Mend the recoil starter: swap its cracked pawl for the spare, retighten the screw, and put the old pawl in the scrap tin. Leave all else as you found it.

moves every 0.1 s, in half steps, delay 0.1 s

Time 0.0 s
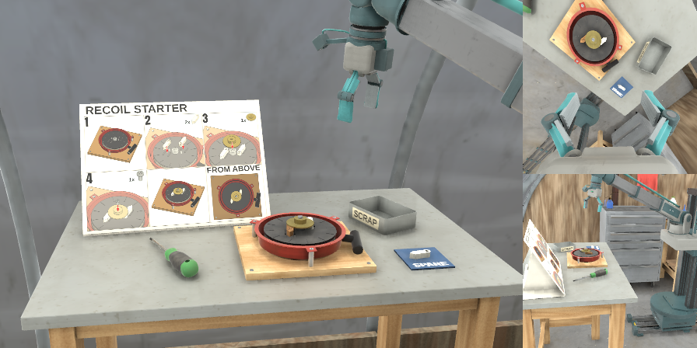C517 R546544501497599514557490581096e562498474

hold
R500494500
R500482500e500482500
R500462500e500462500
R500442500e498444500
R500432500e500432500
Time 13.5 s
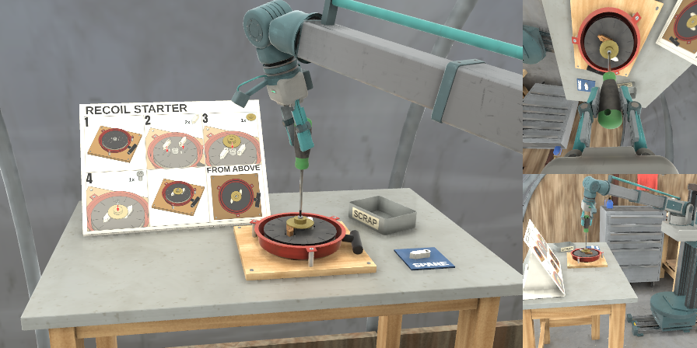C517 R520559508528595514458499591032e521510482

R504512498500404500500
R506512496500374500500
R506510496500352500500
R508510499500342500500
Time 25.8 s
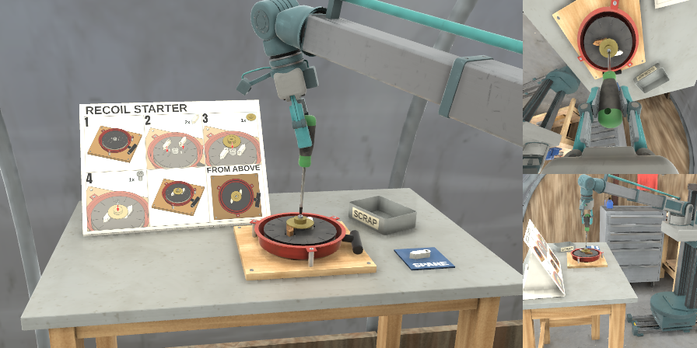C517 R523557507526597500518495598032e524507489

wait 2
R500502500
R500504500
R500510500
R500514502500496500500
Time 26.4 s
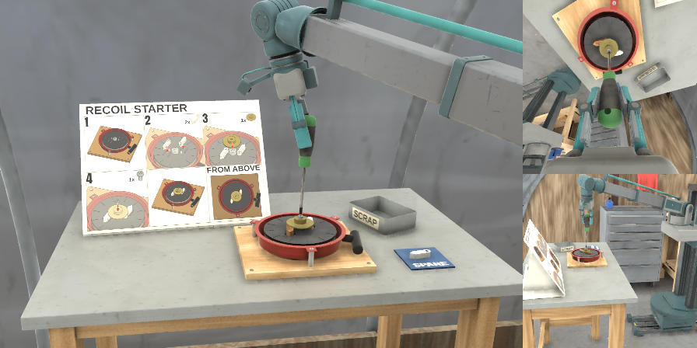C517 R523557507526597500518495598032e524507489

R496514506498474496500
R491508509495444492500
R489508509493404489500
R489508507495370490500
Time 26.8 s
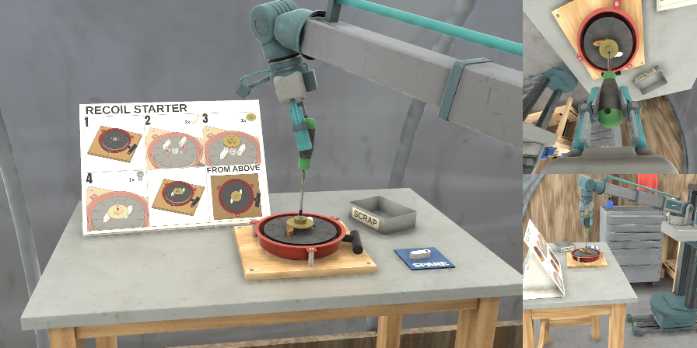C517 R522558507527596501509496600032e523509488

R496508504496348494500
R500508500498336496500
R502508498498332498500
R504508498500330498500
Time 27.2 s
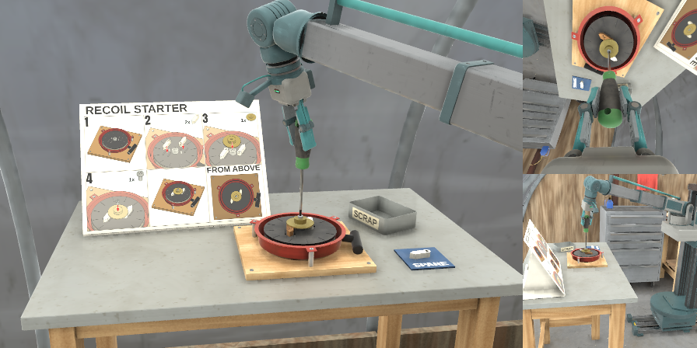C517 R521558508522595521433499574032e527510477

R506508498500330500500
R506508498500330498500
R506508500500332498500
R506508500500332498500
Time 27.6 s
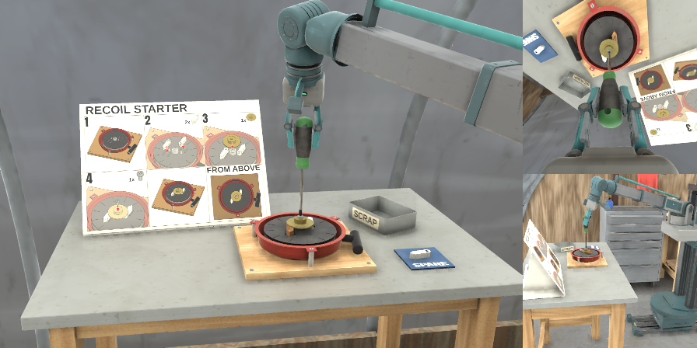C517 R522558508498595531400499496032e541510472

R506508502500332498500
R506508504500330498500
R504508506500330498500
R502506506500330498500
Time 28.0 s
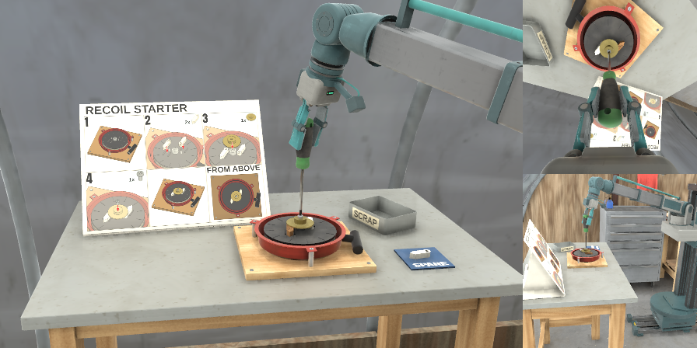C517 R523558508477595521431499428032e551510477

R500506506500330498500
R500506506502330498500
R498506506502330500500
R498506506502330500500
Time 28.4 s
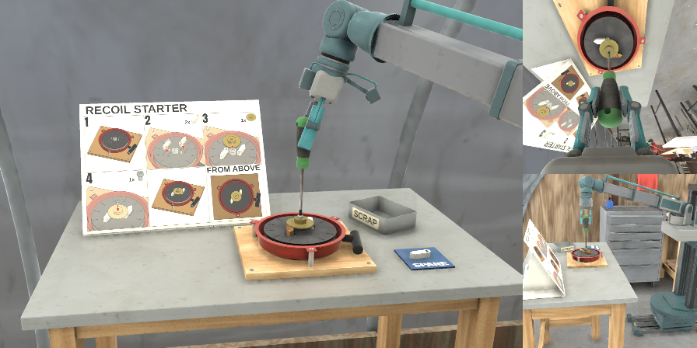C517 R523558509470595493523500403032e553509495

R500506502504330500500
R502506498506334502500
R505506492510352503500
R507508489512378503500
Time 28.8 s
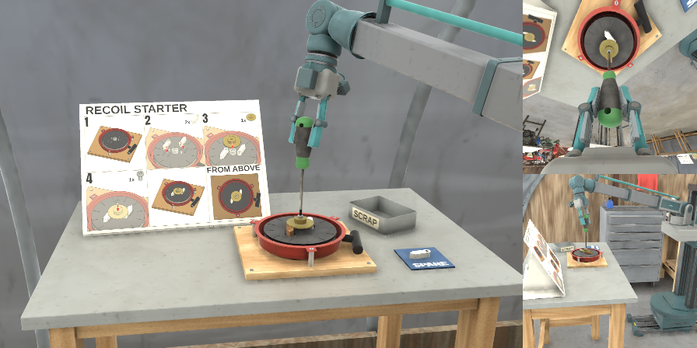C517 R523558509485595474589502455032e544509504

R507508489510418503500
hold
hold
hold
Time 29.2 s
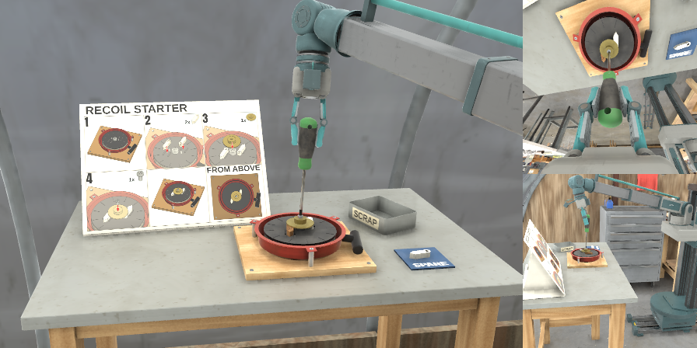C517 R524558507495597475600505497032e541508502

hold
hold
R500496500
R500486502500504498500
R496484506496526498500
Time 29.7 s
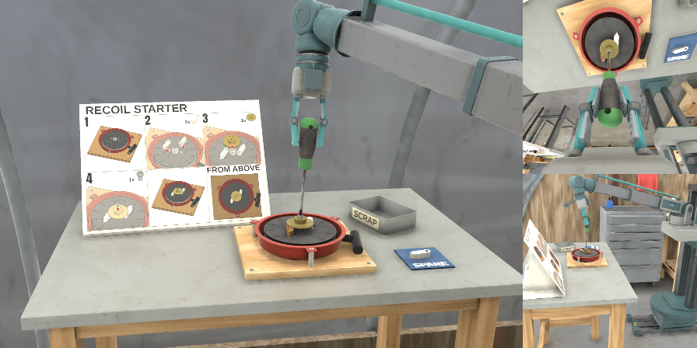C517 R524558507495597475600505499032e541508502

R493484509492556495500
R493492511488598495500
R493498511488630497500
R498500506490652499500
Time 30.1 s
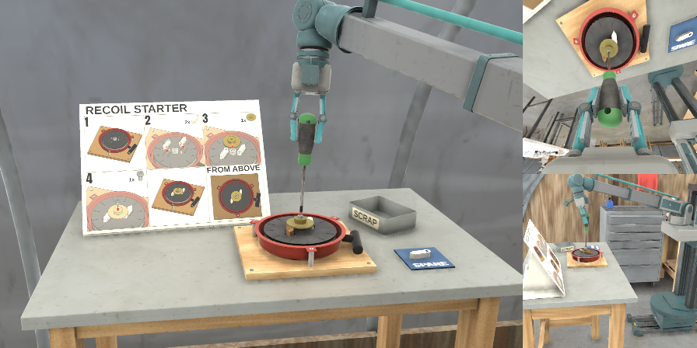C517 R523556509489596474595502468032e544507504

R502498500494662500500
R502498496498666500500
R502500494500668500500
R500500494500668502500
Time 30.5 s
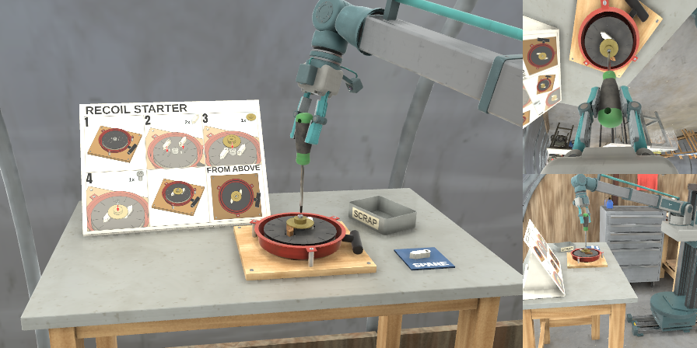C517 R523556509473595487540499408032e553508494

R500498494500668502500
R498498494500668502500
R496498494500668500500
R496498496502668500500
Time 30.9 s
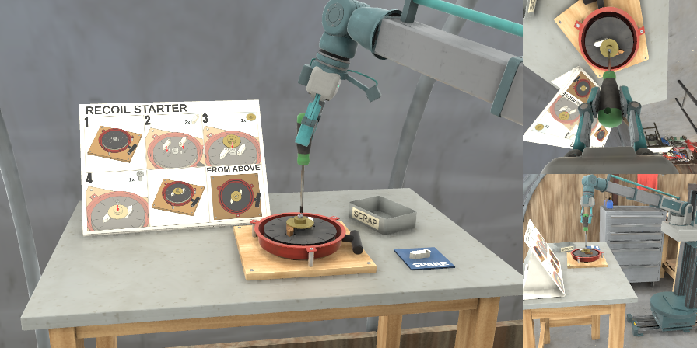C517 R523556508472595510465499406032e554508483

R494498498502668500500
R494498500502668500500
R492500497502668502500
R494500500502668500500
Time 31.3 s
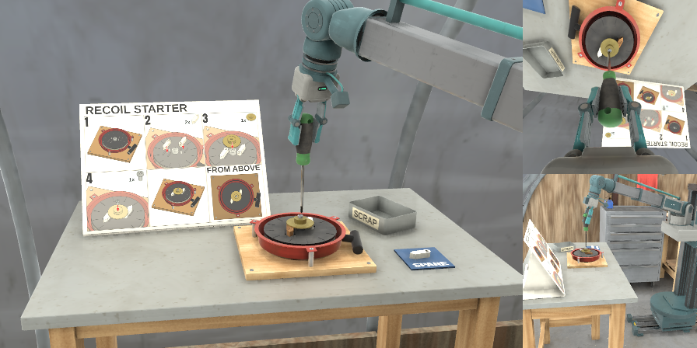C517 R522556508493595529403500478032e540508473

R494500502502668500500
R496498504500670500500
R496498504500670500500
R498498502502668502500
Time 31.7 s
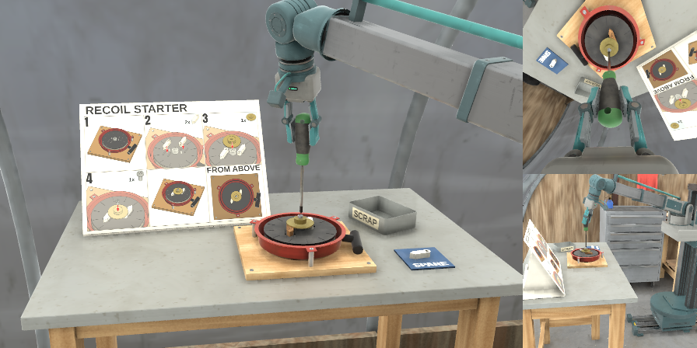C517 R521556508518595524421500561032e526507478

R502500498504664504500
R509502493506646506500
R513502489507620509500
R511502491505580508500
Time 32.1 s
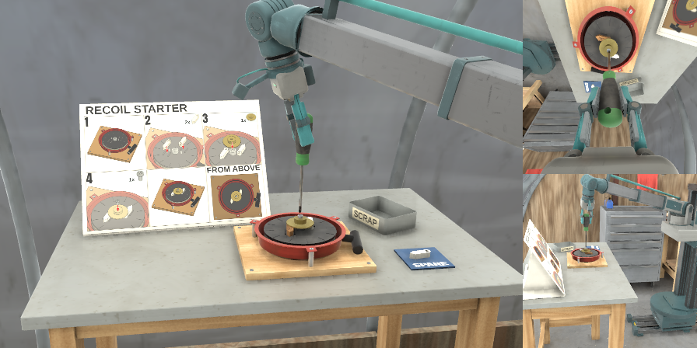C517 R522556508528596505492497600032e523507487

hold
R502500498
hold
hold
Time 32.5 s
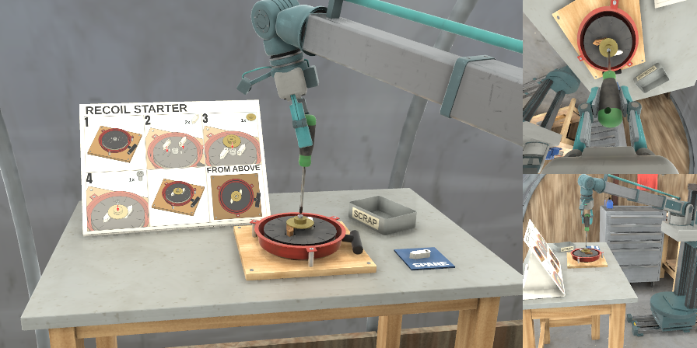C517 R523557507526597500518495598032e524507489

hold
R500502500
R500506500
R500510500
R500514500500496498500
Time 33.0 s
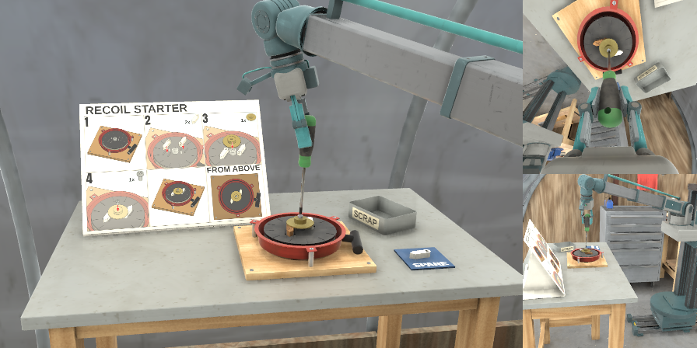C517 R523557507526597500518495598032e524508489

R496512504498474496500
R491510509495444492500
R489510511493404489500
R491508509493370489500
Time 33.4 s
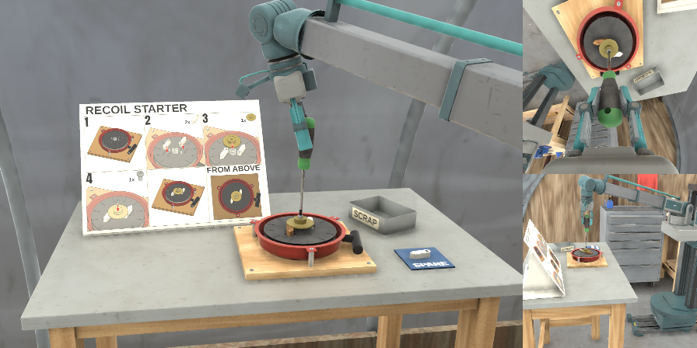C517 R522558507528596504496497600032e522509487

R496508504496348494500
R500508500498336496500
R502508498500332498500
R504508498500332498500
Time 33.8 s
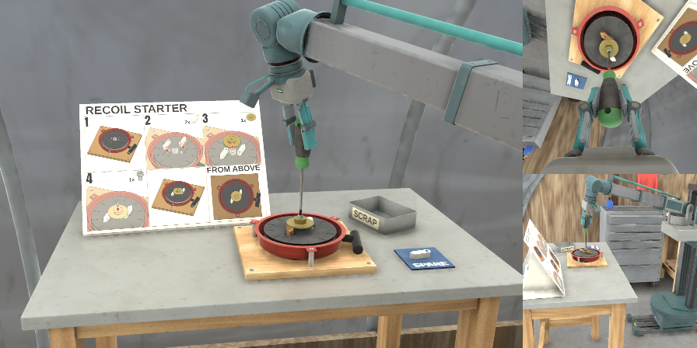C517 R521558508522595521433499574032e525509480

R504508498500332498500
R504508498500332498500
R504508500500330498500
R506508502500330498500
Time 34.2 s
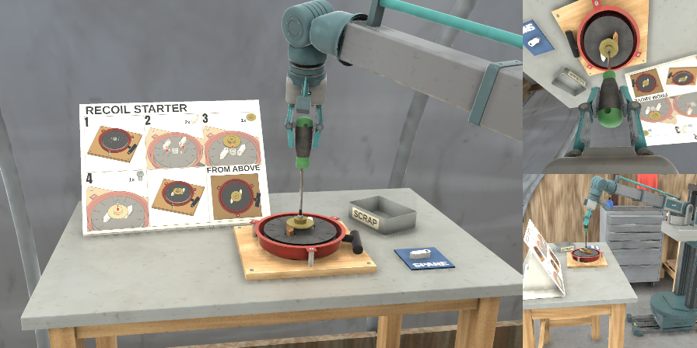C517 R522558508494595530401499485032e541510472

R506508502500330498500
R504508504500330498500
R504508504500330498500
R502508506500330498500
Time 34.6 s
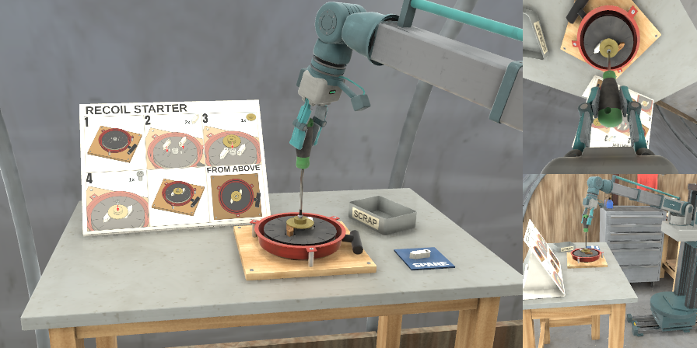C517 R523558508475595518440499420032e551510477

R502508506500330498500
R500508506502330498500
R500508506502330498500
R498508504502330500500
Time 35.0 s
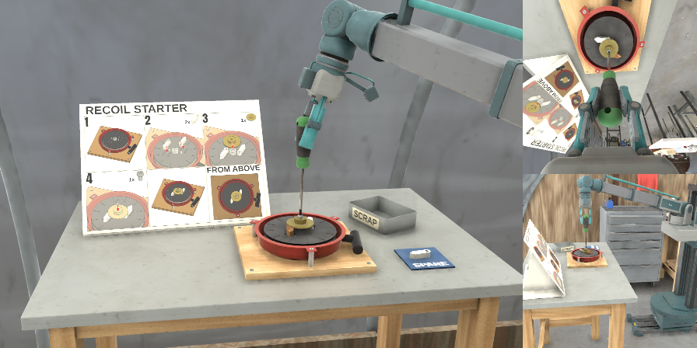C517 R523558509470595492523499403032e554509491

R500508502504332500500
R502508498506334502500
R505508492510354503500
R509508489514378503500
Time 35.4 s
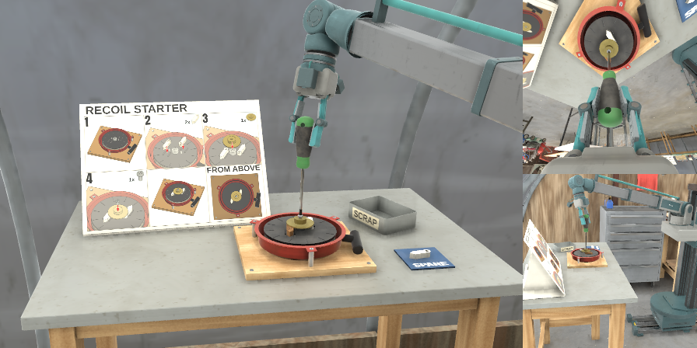C517 R523558509485595474589501455032e546509503

R507508489512420503500
R505508492508454503500
hold
hold
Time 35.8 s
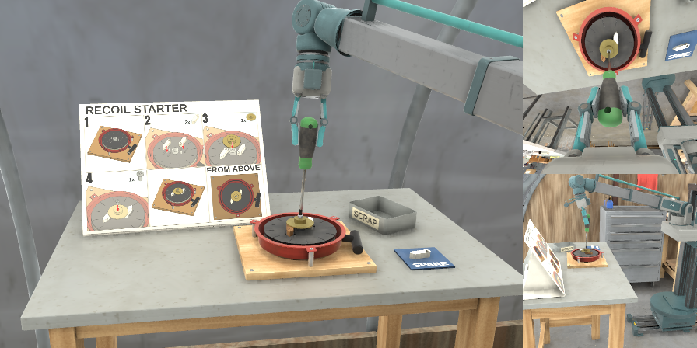C517 R524558507495597475600505498032e541508502

hold
hold
R500496500
R500486502498504498500
R496484506494526498500
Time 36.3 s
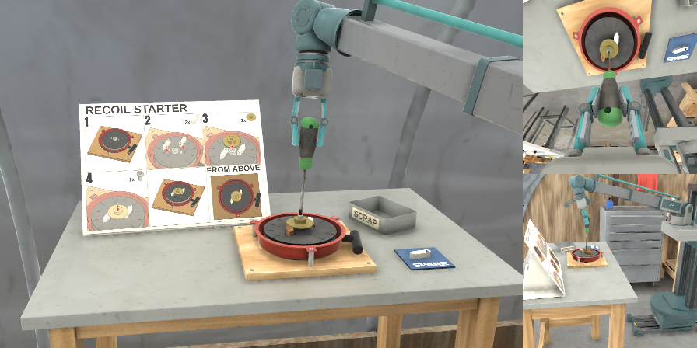C517 R524558507495597475600505499032e541508502

R493484511490556495500
R493492511488598495500
R493498511488630495500
R498500506492652497500
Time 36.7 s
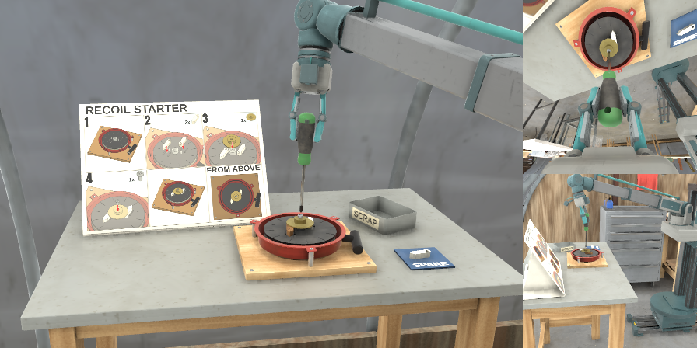C517 R523556509489596473595502468032e543507504

R500498500496662500500
R502498496498666500500
R502500494500668502500
R500500494500668502500
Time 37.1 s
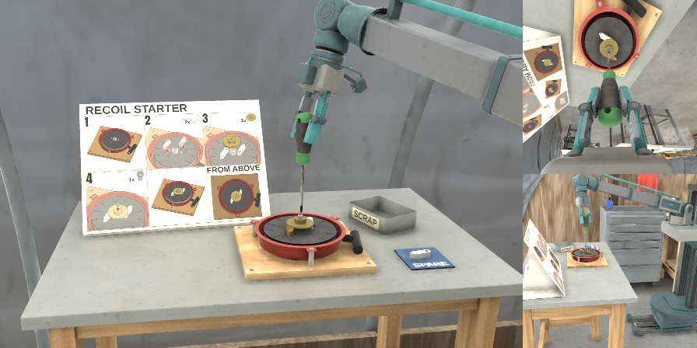C517 R523556509472595491530499405032e553507494

R500498496500668502500
R498498496500668502500
R496498496500668502500
R496498496500668500500
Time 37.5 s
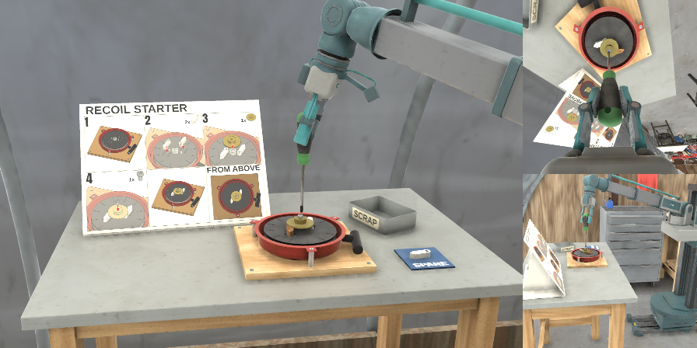C517 R523556508475595516445499416032e552508480

R494498496500668500500
R494498498502668500500
R494500500502668500500
R496500502502668500500
